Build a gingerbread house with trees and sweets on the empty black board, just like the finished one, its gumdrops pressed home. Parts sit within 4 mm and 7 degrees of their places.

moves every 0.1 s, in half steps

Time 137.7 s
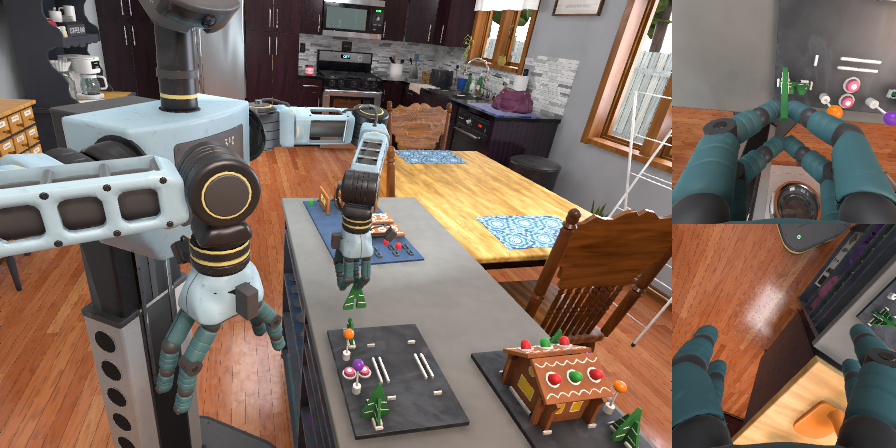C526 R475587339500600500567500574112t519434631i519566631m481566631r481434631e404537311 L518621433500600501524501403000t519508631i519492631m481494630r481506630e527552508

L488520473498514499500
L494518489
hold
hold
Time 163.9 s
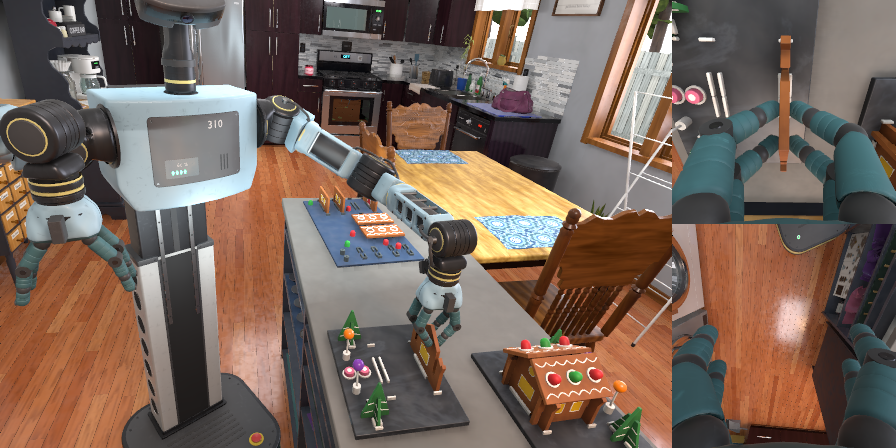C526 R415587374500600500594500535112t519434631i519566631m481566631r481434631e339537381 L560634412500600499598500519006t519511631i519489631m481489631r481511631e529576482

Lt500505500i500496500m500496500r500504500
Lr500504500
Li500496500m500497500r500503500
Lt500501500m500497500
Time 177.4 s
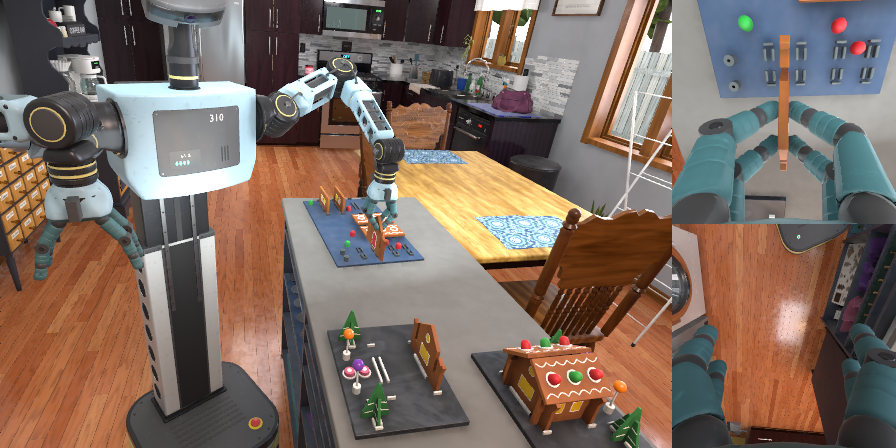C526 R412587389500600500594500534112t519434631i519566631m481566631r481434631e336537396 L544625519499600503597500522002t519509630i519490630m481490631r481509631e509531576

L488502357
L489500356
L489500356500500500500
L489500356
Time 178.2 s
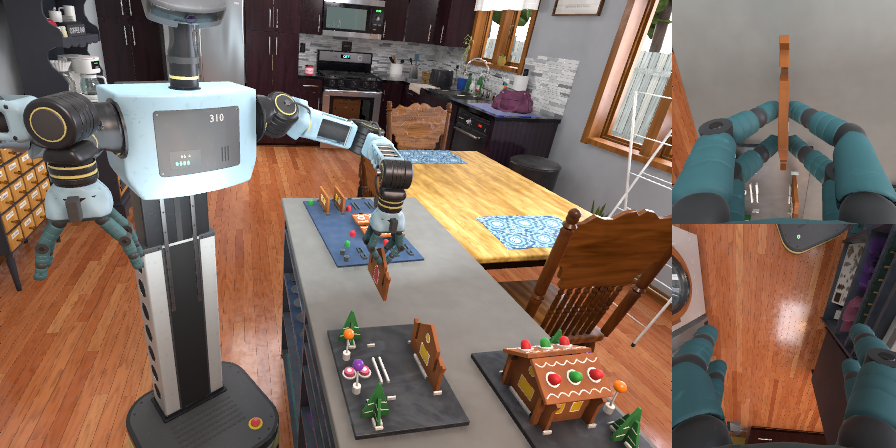C526 R412587389500600500594500534112t519434631i519566631m481566631r481434631e336537396 L541625472498600504598501521002t519509630i519490630m481490631r481509631e530570548

L489500356499502497500
L488500357
L488500357
L488500357499502497500
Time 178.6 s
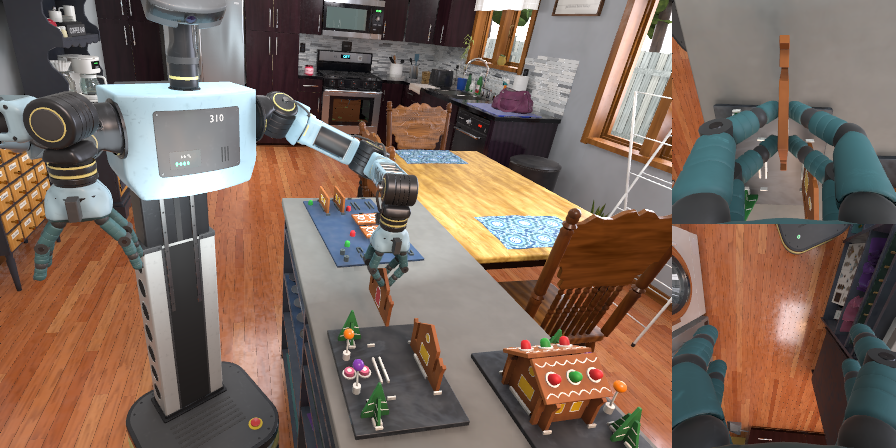C526 R412587389500600500594500534112t519434631i519566631m481566631r481434631e336537396 L539626448498600504598501520002t519509630i519490630m481490631r481509631e532578524

L488500357
L488500357499502497500
L490500358499502497500
L491502361
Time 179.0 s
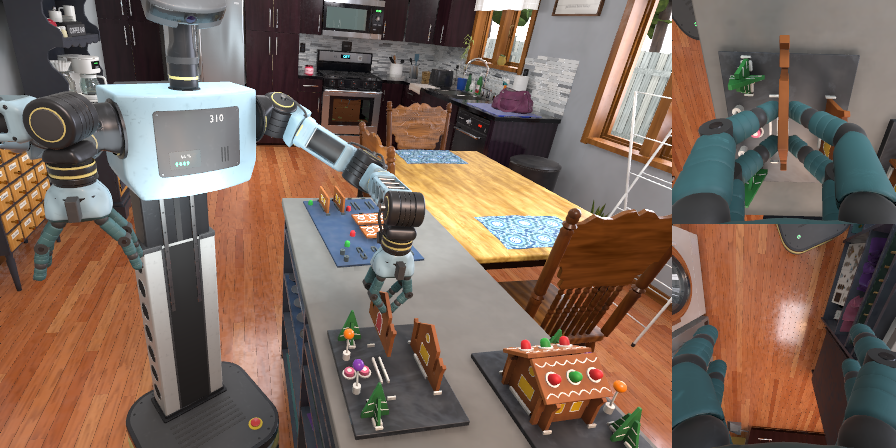C526 R412587389500600500594500534112t519434631i519566631m481566631r481434631e336537396 L538626424498600505598501520002t519509630i519490630m481490631r481509631e527578500

L493504377499502497500
L494508397
L496516433497502497500
L500522465
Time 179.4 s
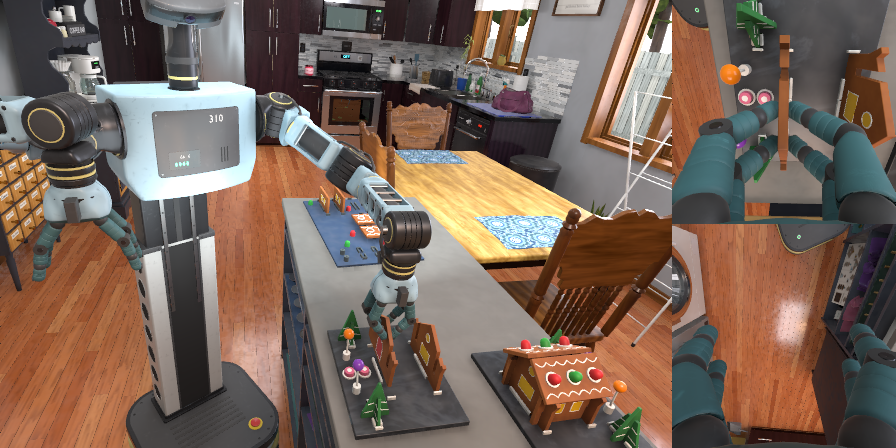C526 R411587388500600500594500534112t519434631i519566631m481566631r481434631e336537396 L536628407498600506598501519002t519509630i519490630m481490631r481509631e516572479

L503518488
hold
hold
hold
hold
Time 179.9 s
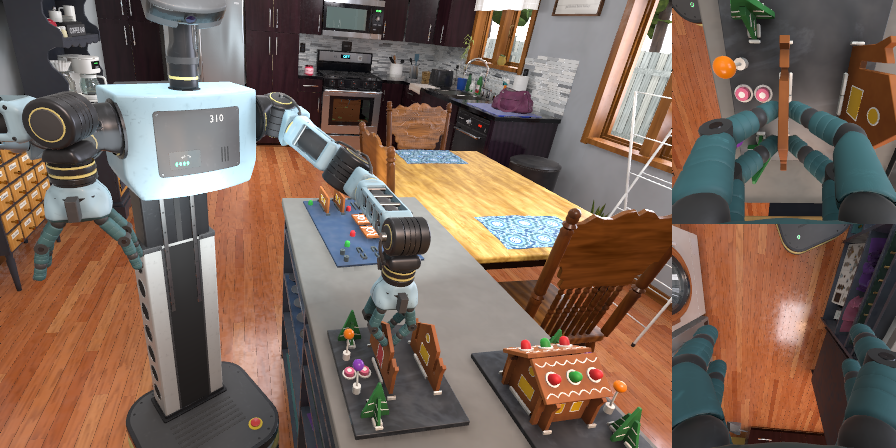C526 R412587388500600500594500534112t519434631i519566631m481566631r481434631e336537396 L537630406499600505598500519002t519509630i519490630m481490631r481509631e514572477

hold
hold
L501498507
hold
L501498507
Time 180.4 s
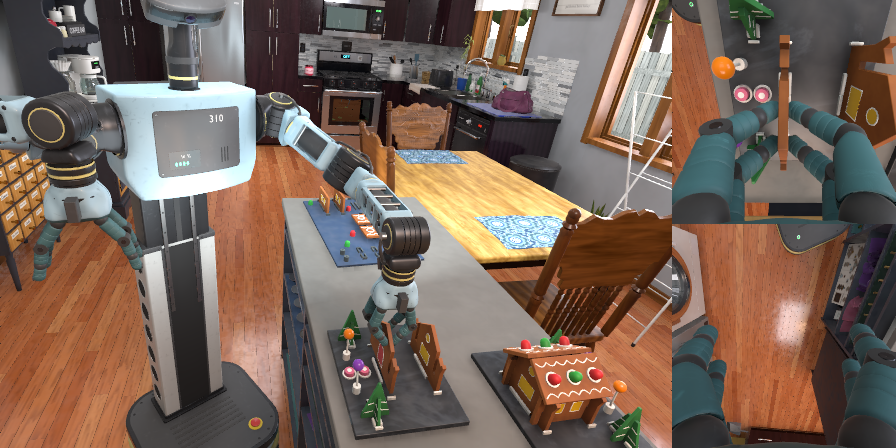C526 R412587388500600500594500534112t519434631i519566631m481566631r481434631e336537396 L537630407499600505598500519002t519509630i519490630m481490631r481509631e515572478

hold
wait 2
L500498504497500501500
L501498507497500503500
L501502507
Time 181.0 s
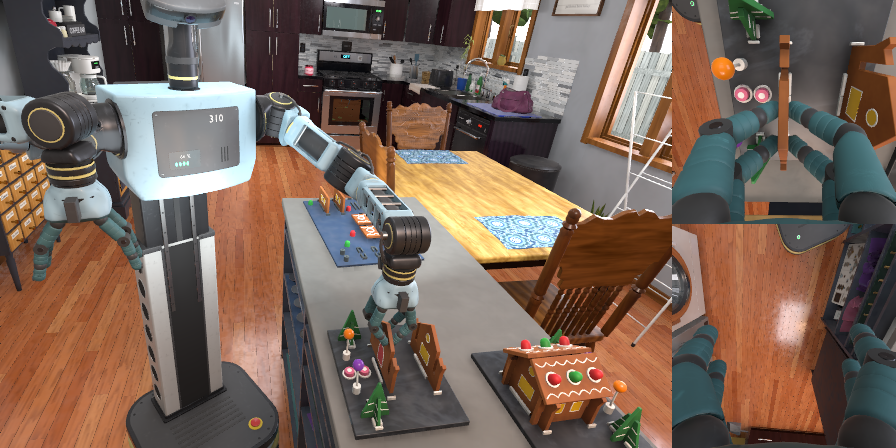C526 R412587388500600500594500534112t519434631i519566631m481566631r481434631e336537396 L537630407498600504598501519002t519509630i519490630m481490631r481509631e515572479

L501506507
L500510504
L501510503
L499508502
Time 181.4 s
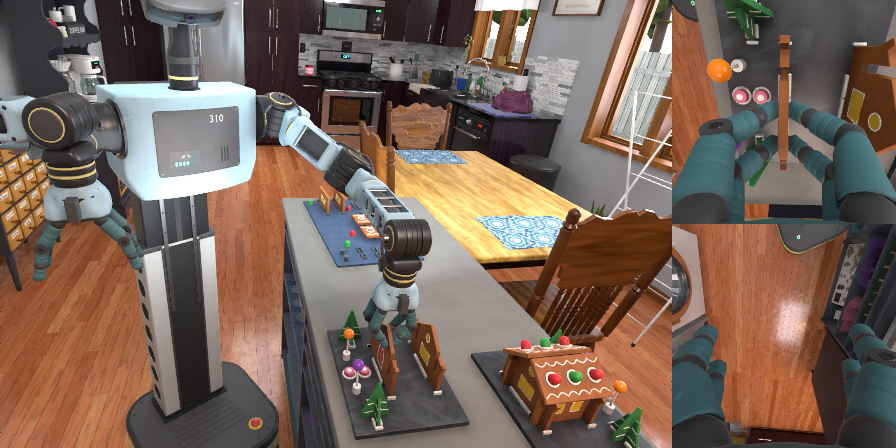C526 R412587388500600500594500534112t519434631i519566631m481566631r481434631e336537396 L537632407498600503598502519002t519509630i519490630m481490631r481509631e515573479

L500504500
L500500500
L501498498
L499498502496500498500
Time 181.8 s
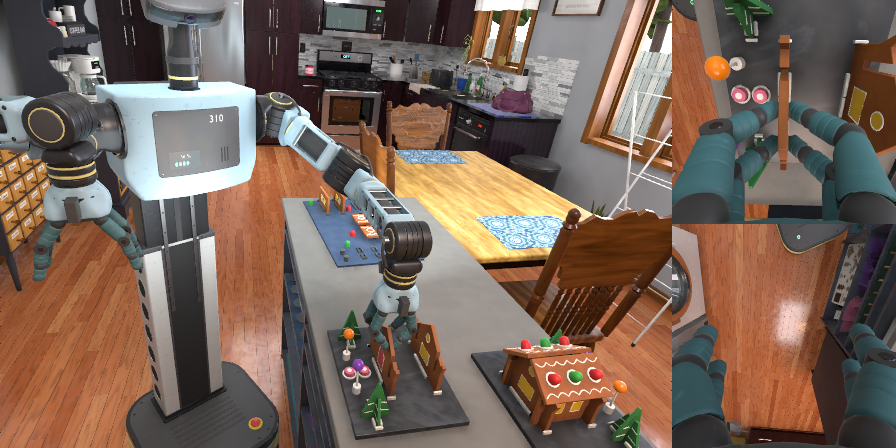C526 R412587388500600500594500534112t519434631i519566631m481566631r481434631e336537396 L537632406498600503598502519002t519509630i519490630m481490631r481509631e515573478

L498500506t500489495m500523487r500479489
L498502510494500499500
L500504511492500499500
L498506510
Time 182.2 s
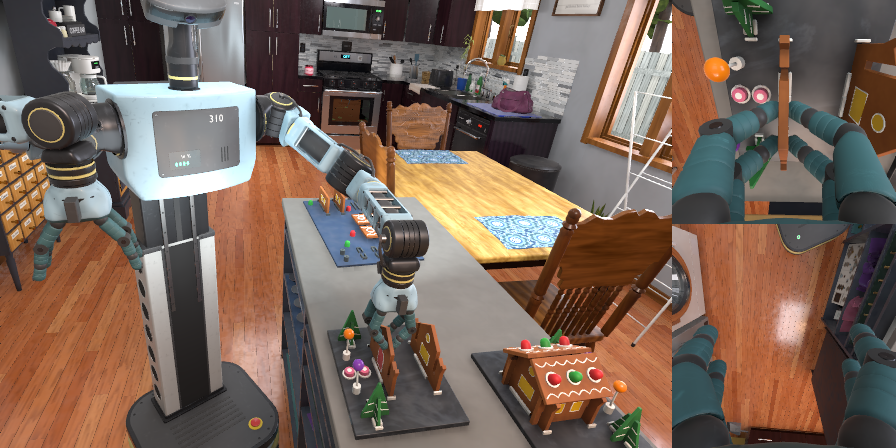C526 R412587388500600500594500534112t519434631i519566631m481566631r481434631e336537396 L537633407499600500598501519002t519509630i519490630m481491631r481509631e517575481

L499506508
L498508506
L499508506
L500506504
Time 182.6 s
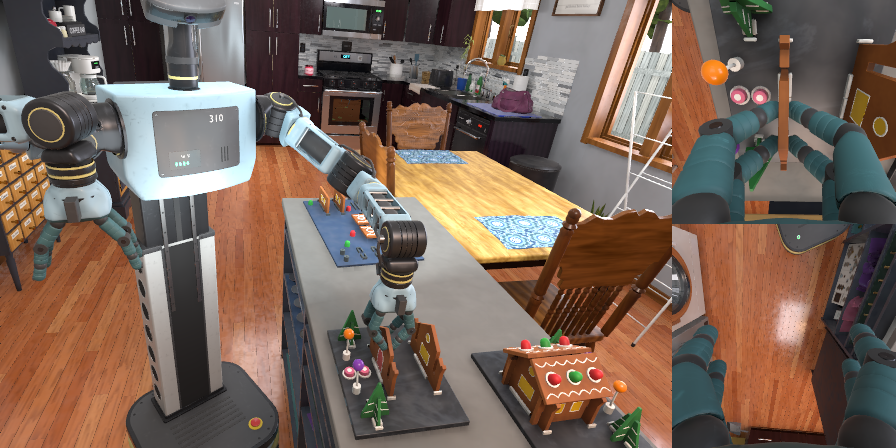C526 R411587389500600500594500534112t519434631i519566631m481566631r481434631e336537396 L537634407499600499598501519002t519509630i519491630m481491631r481509631e518576482

hold
L501498503
hold
hold
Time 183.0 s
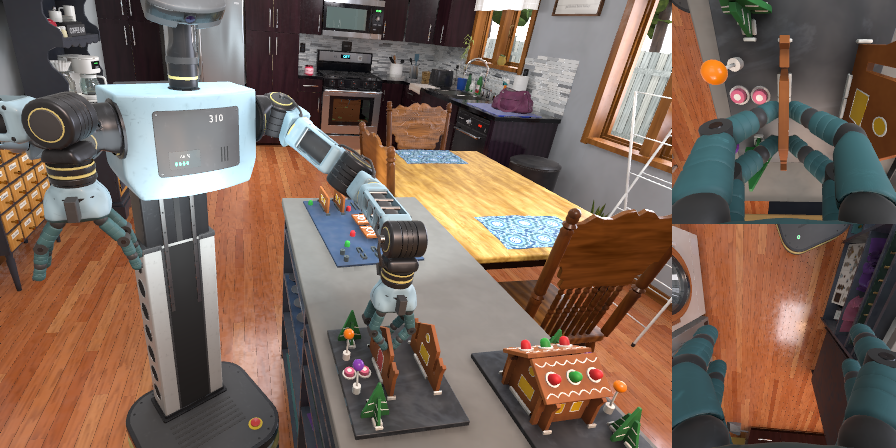C526 R412587388500600500594500534112t519434631i519566631m481566631r481434631e336537396 L537634407499600499598501519002t519509630i519491630m481491630r481509631e517576482

hold
L498500504
hold
Lt500490495i500520489m500521488r500480489
Lt500495498i500510496m500511495r500490496
L500498504t500501500i500499500m500499500r500501500
Lt500502500i500497500m500497500r500502500
Lt500504500i500496500m500496500r500504500
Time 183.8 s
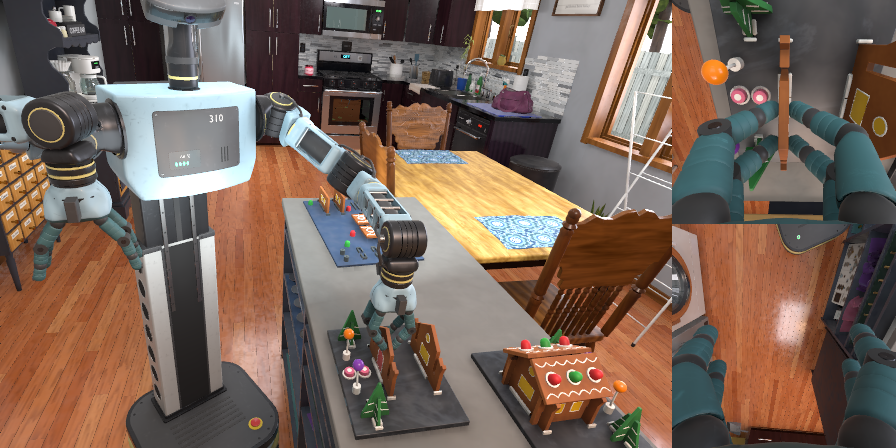C526 R412587388500600500594500534112t519434631i519566631m481566631r481434631e336537396 L537634407499600499598501519006t519511630i519489631m481489631r481511631e518576482

Lt500504500i500496500m500496500r500504500
hold
Lt500502500m500497500r500504500
Lt500502500i500498500
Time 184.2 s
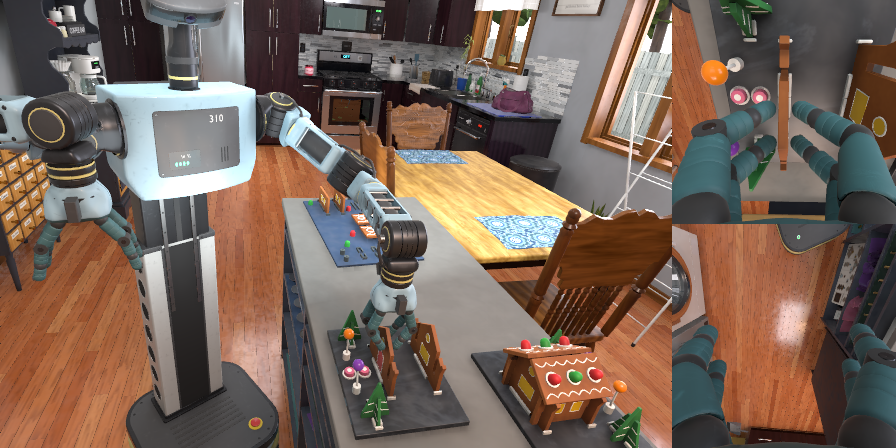C526 R412587388500600500594500534112t519434631i519566631m481566631r481434631e336537396 L537634408499600499598501519014t519515630i519485631m481485631r481515631e518576482

Lt500502501
Lm500499500
L499494502
L499480502
L499464502
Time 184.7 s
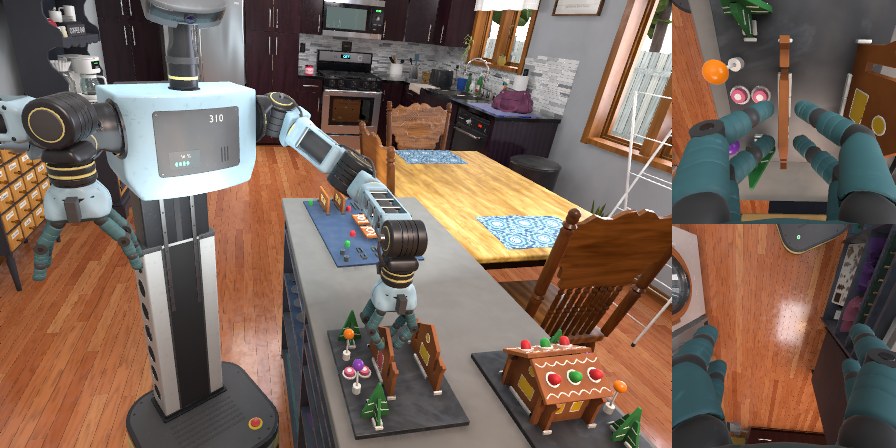C526 R412587388500600500594500534112t519434631i519566631m481566631r481434631e336537396 L537633407499600499598501519017t519517631i519484631m481483631r481517631e518575482

L500448504
L500438504
L500436504
L498442504
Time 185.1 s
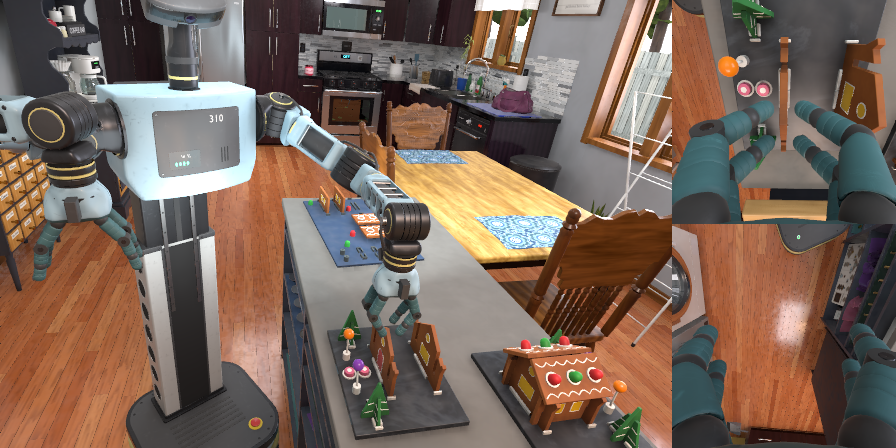C526 R412587388500600500594500534112t519434631i519566631m481566631r481434631e336537396 L537624408499600499598501519017t519517631i519484631m481483631r481517631e519572483

L501452503
L501466503
L501480503
L498490504
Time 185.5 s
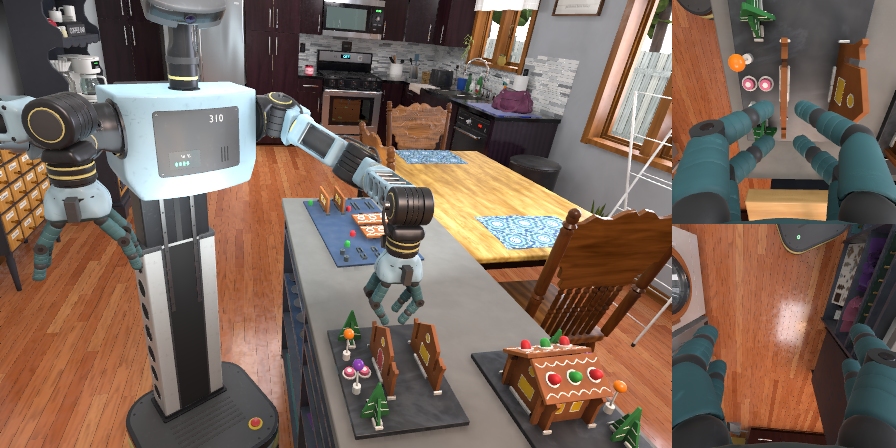C526 R412587388500600500594500534112t519434631i519566631m481566631r481434631e336537396 L537618407499600499598501519017t519517631i519484631m481483631r481517631e520570483

L498496504
hold
hold
B501499501
B507494509
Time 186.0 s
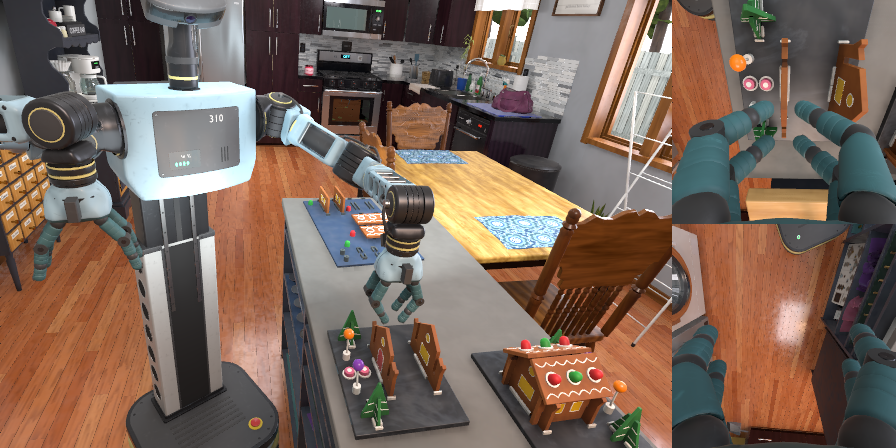C526 R412587388500600500594500534112t519434631i519566631m481566631r481434631e336537396 L537617407499600499598501519017t519517631i519484631m481483631r481517631e520570483

B519486523
B531478537
B540472547
B546469553
